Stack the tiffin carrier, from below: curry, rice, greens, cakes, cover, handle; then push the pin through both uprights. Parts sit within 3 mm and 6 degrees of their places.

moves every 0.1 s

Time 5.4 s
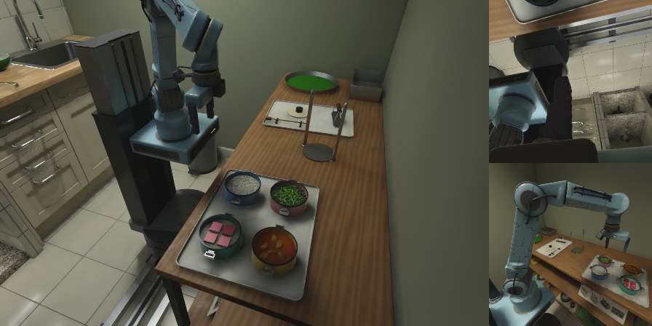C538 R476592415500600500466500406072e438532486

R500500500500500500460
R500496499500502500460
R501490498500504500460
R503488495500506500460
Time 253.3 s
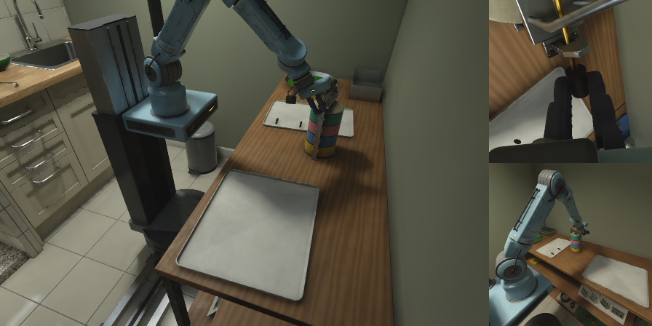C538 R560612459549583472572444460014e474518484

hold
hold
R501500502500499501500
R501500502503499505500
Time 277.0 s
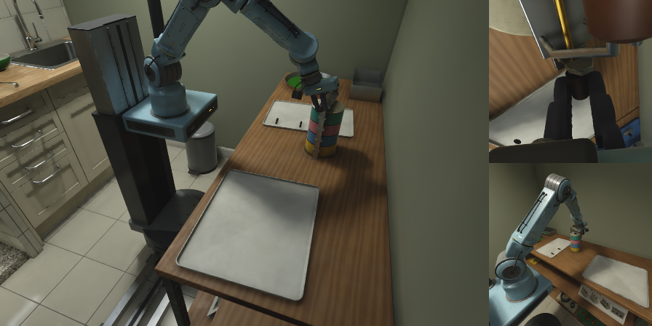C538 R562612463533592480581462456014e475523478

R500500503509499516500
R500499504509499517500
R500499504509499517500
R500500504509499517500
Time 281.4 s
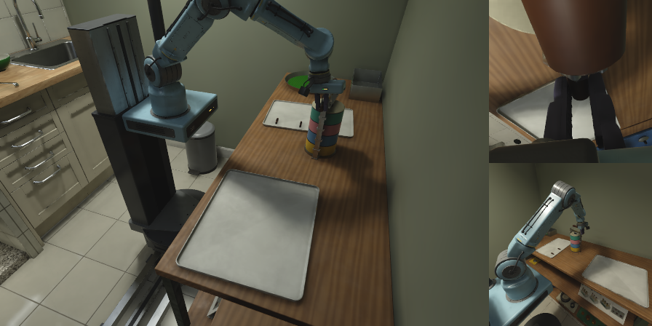C538 R562612464518598488586479453014e480529474

R502501502491499483500
R502501502491499483500
R502501502492499483500
R502501502493499485500
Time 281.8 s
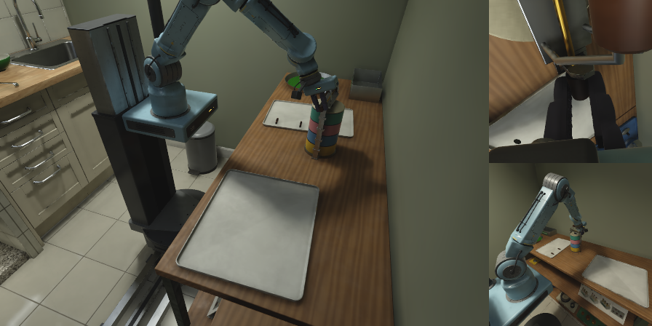C538 R563613464541588476577452457014e476522480

R502501503494498487500
R501501503498498496500
R500500504503499506500
R500501503507499512500
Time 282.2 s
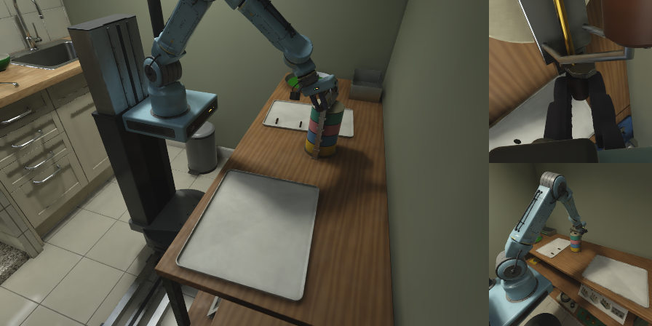C538 R563613464542587475577451458014e476520483

R500500503508499514500
R500500503509499516500
R500500503509499517500
R500499504509499516500
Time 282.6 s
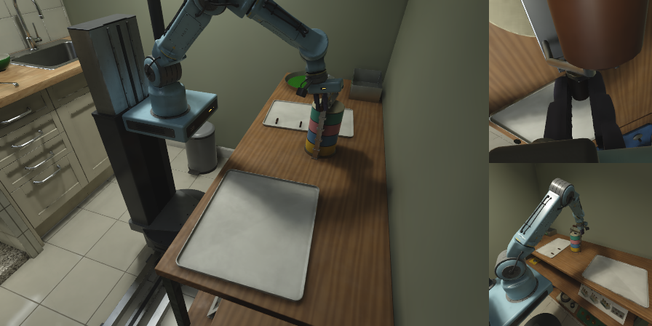C538 R562612464519597488586477453014e478527475

R500499504509499517500
R500499504509499517500
R500500503509499517500
R500500503508499517500
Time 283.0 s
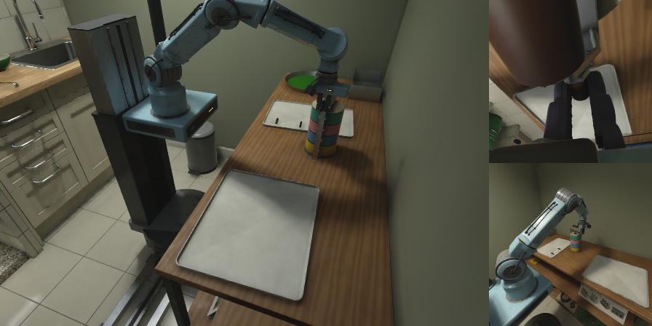C538 R562612465494600502588506453014e486536473

R500500503508499517500
R500500503506500513500
R501501503499500500500
R501501503493500489500
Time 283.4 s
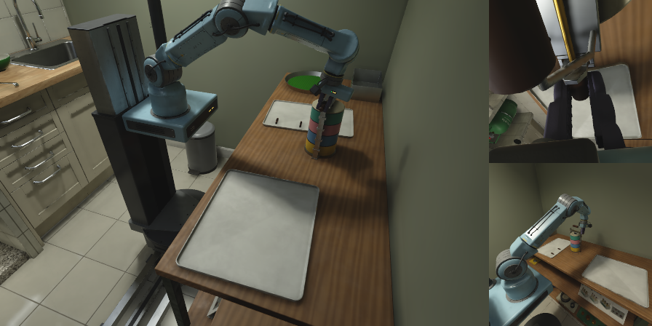C538 R562611465486599505587515452014e492542474

R501502503492500484500
R502502502492499483500
R502501503491499482500e478478499
R502501503491499482500
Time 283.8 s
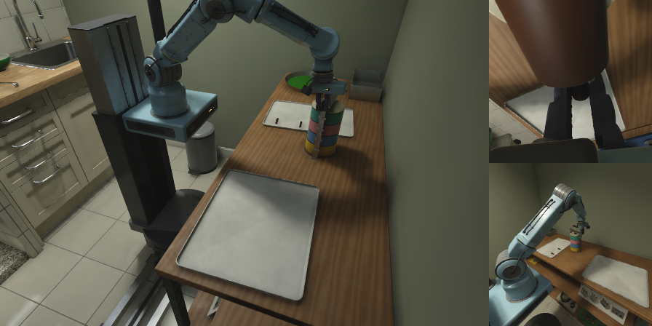C538 R562612465511599492587487452014e483532473

R503501502492499483500
R503501502492499483500
R502501502492499483500
R502501502492499483500
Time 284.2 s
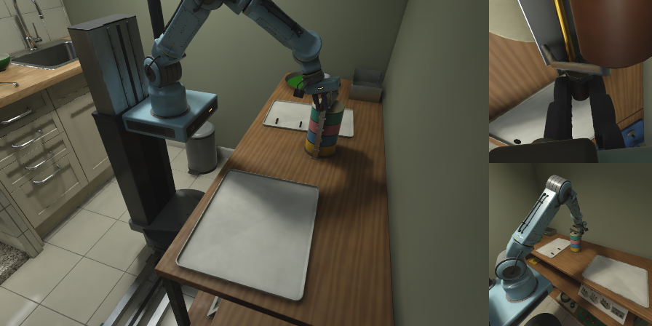C538 R563612464535591479580460456014e477524477

R502501502492499484500
R502501502493499486500
R501501503496498491500
hold
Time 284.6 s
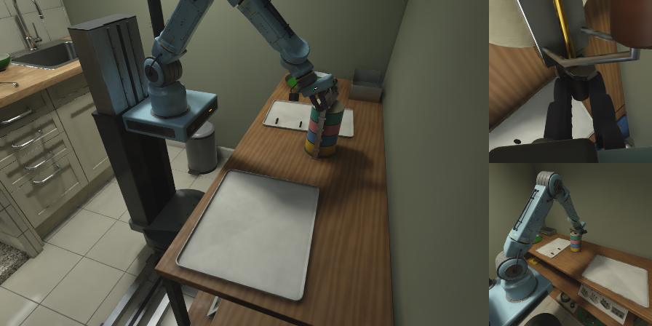C538 R564613464549583472572444460014e477519488

hold
hold
R500501503502499504500
R500500503505499510500
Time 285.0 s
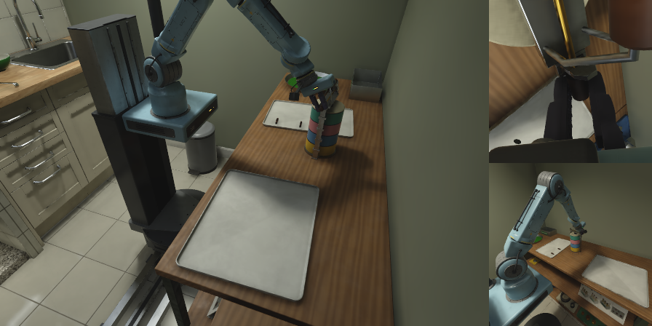C538 R563613464547584473573445459014e476519486

R500500503508499513500
R500500503509499515500
R500500504509499516500
R500500504509499517500
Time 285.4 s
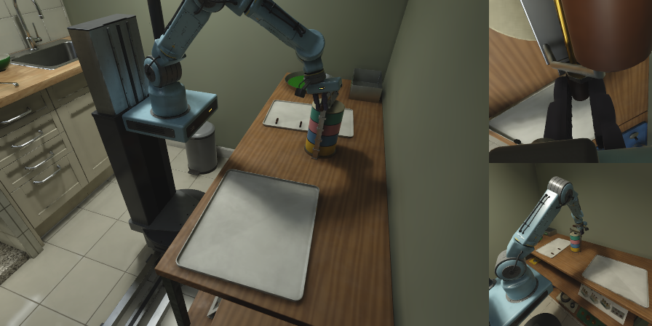C538 R563612465525596485584471454014e477525476

R500500504509499517500
R500500504509499517500
R500499504509499517500
R500499503508499517500
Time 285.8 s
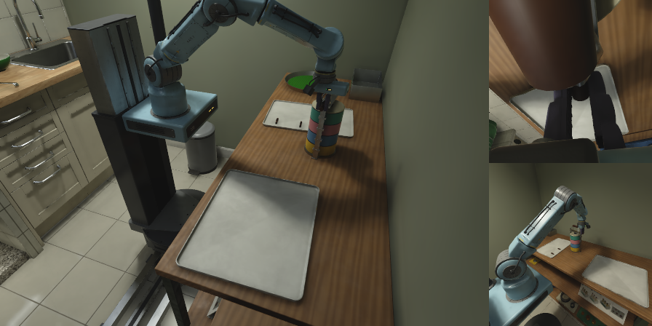C538 R562612465499600499588500452014e485534473

R500500503508499517500
R500500503508499517500
R500500503505500510500
R501501503498500498500
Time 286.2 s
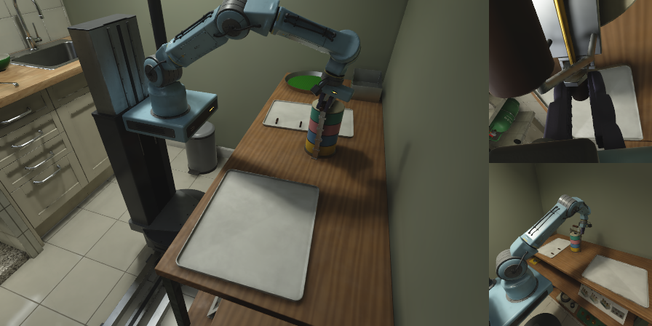C538 R562611465482598508586520453014e493543474

R502502502493500488500
R502502502491499483500
R502502502491499482500
R502501503492499483500
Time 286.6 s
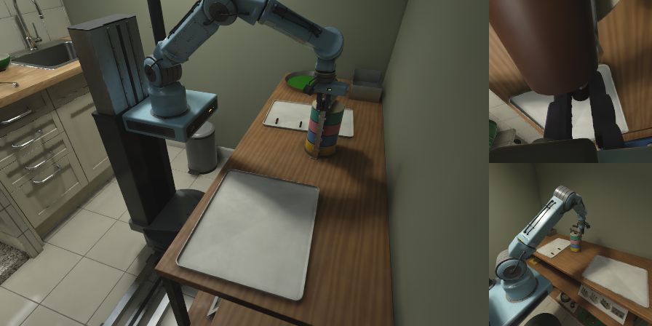C538 R563612465506600495587493452014e485534474

R502501502492499483500e480481501
R502501502492499482500
R502501502491499482500
R502501502491499483500
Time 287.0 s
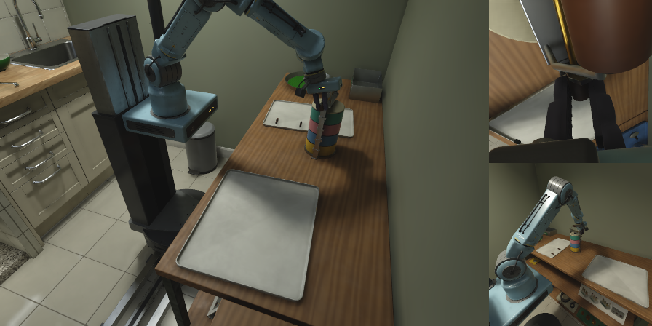C538 R563612465531593481582464455014e478525477

R502501502492499484500
R502501501493499485500
R502501502493499487500
R501501502496498491500
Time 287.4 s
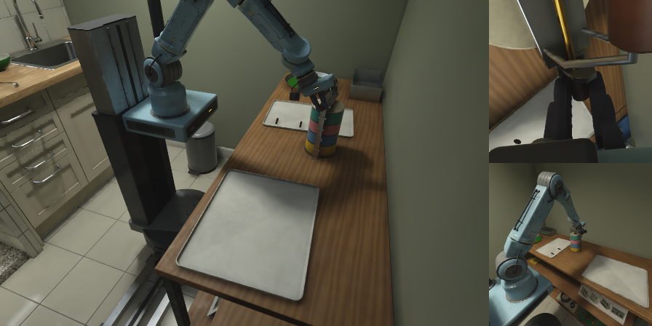C538 R564613465549583472572444460014e477519487

hold
hold
R499501501500499500500
R499501500500499500517
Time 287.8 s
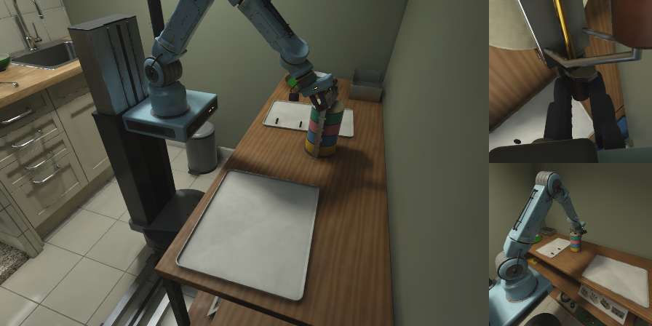C538 R564613465550582472572443460014e477518489

hold
R499500500
hold
R499499500
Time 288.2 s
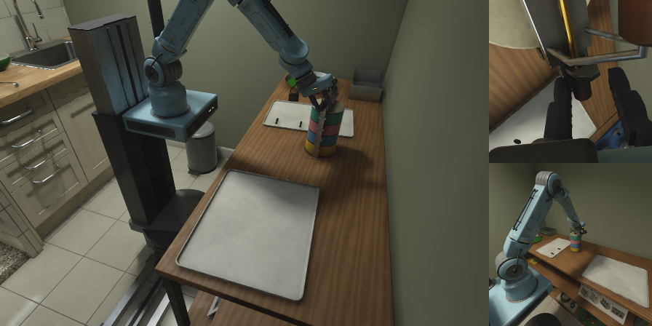C538 R564613465550582472572443461031e477518489

R495495501
R489488501
R480478499
R473470495
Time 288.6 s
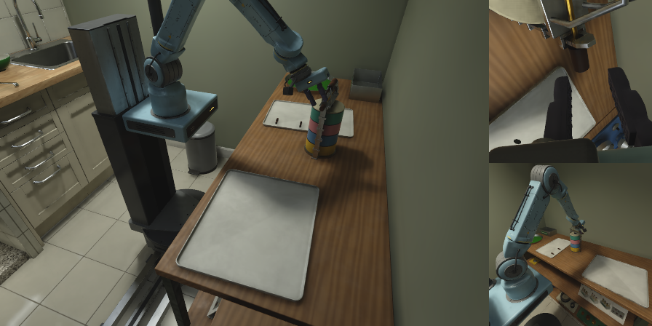C538 R557606465550582472572443461031e471514489

R470469489
R471473484
R477480485
R485487490
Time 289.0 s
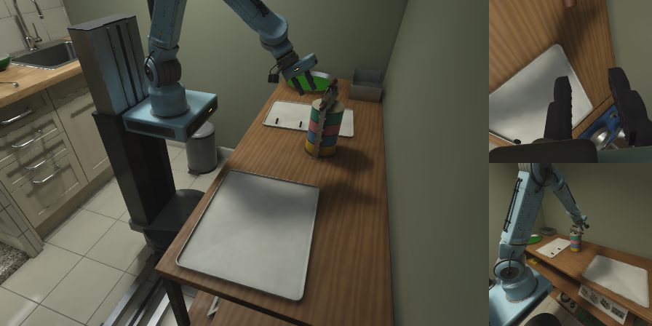C538 R546595459550582472572443461031e455507488

R494495495
hold
hold
hold
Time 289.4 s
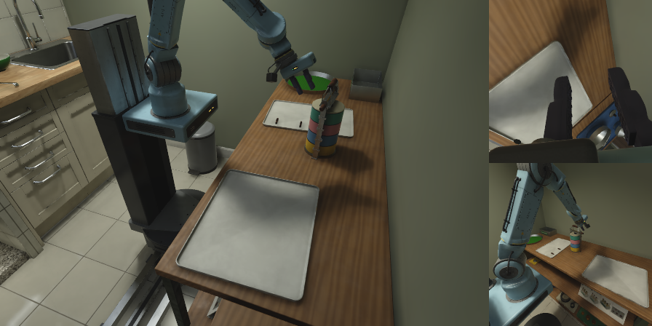C538 R545594458550582472572443461031e453507487

hold
hold
hold
hold
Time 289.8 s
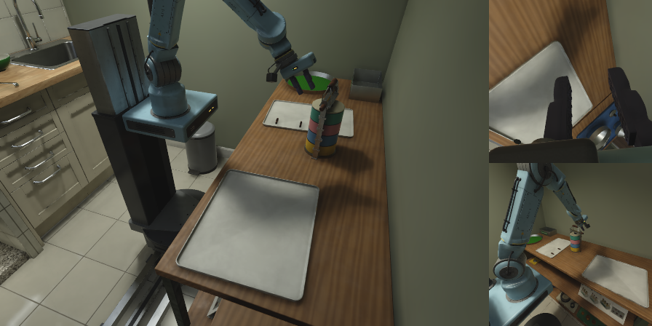C538 R545594458550582472572443461031e453507487

hold
hold
hold
hold
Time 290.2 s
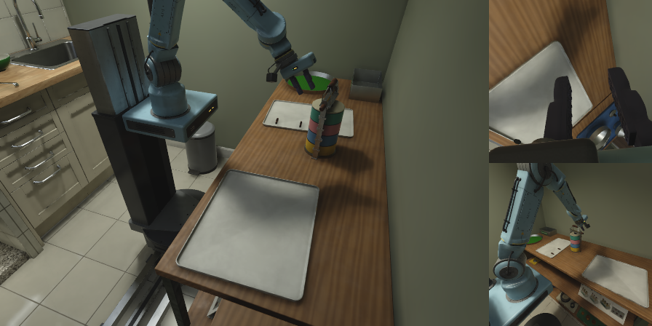C538 R545594458550582472572443461031e453507487

done
